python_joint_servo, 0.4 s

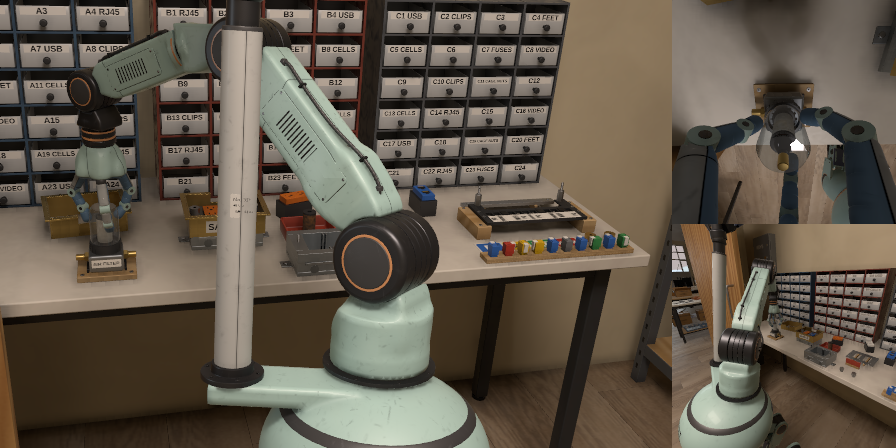R joints -57 38 72 -10 64 167, 315 506 112, 0 0 -100, -27 -96 0, 55, tips 0 -35 146, 35 8 145, -24 25 146. Torso joints 155. Base. Camera -1046 99 740, 91 -2 -41, 0 -100 6
arm.servo_j([-1.002, 0.665, 1.252, -0.179, 1.123, 2.913])
arm.gripper.move(0.055)
arm.move_thumb(0.000, -0.035, 0.146)
arm.move_index(0.035, 0.008, 0.145)
arm.move_middle(-0.024, 0.025, 0.146)
torso.move(0.155)
base.move(0.000, 0.000, 0.000)

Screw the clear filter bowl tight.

arm.servo_j([-1.017, 0.616, 1.178, -0.172, 1.247, 2.909])
arm.gripper.move(0.082)
arm.move_thumb(0.000, -0.049, 0.146)
arm.move_index(0.042, 0.023, 0.147)
arm.move_middle(-0.042, 0.026, 0.146)
